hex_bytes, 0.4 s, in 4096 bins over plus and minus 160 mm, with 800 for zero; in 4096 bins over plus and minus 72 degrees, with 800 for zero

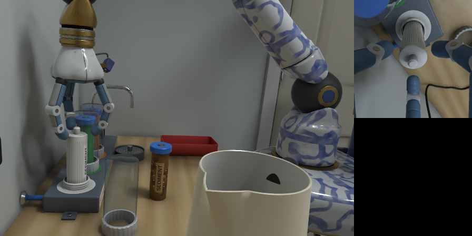R -176 155 529, -1 100 0, 60 1 -80, 50, tips 0 -34 146, 28 16 146, -29 17 146. Camera 307, 2 22 97, 100 -8 0

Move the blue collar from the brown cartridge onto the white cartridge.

9B18B664A80080080086B8007D780281980A8007EB80B800
